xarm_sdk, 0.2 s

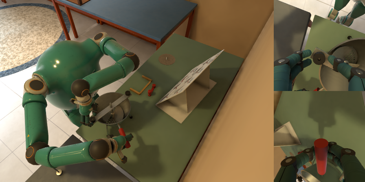R 567 -114 130, -2 60 -80, -33 -76 -56, 6, tips 0 -10 145, 12 9 146, -12 17 146. L 367 -147 171, -1 -1 -100, -34 94 -1, 36, tips 0 28 145, 12 -26 147, -12 -25 147. Base. Camera 850 -355 967, -41 47 -78, 77 64 -2
right.set_servo_cartesian([567.4, -113.6, 130.2, -144.7, 12.4, -14.8])
right.set_gripper_position(43)
right.move_thumb(0.0, -10.3, 144.5)
right.move_index(11.5, 9.2, 146.4)
right.move_middle(-11.5, 17.1, 146.0)
left.set_servo_cartesian([367.0, -147.0, 171.1, -179.5, -1.0, -160.0])
left.set_gripper_position(245)
left.move_thumb(0.0, 27.9, 145.0)
left.move_index(11.5, -25.7, 146.6)
left.move_middle(-11.5, -25.2, 146.5)
base.move(0.0, 0.0, 0.0)

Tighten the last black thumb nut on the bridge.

right.set_servo_cartesian([567.1, -113.4, 131.2, -144.8, 12.4, -14.8])
right.set_gripper_position(0)
right.move_thumb(0.0, -8.5, 144.0)
right.move_index(11.5, 7.7, 145.9)
right.move_middle(-11.5, 11.9, 144.5)
left.set_servo_cartesian([366.6, -146.8, 171.5, -179.5, -1.0, -160.0])
left.set_gripper_position(246)
left.move_thumb(0.0, 27.1, 145.6)
left.move_index(11.5, -27.1, 146.7)
left.move_middle(-11.5, -26.1, 146.6)
base.move(0.0, 0.2, 0.0)
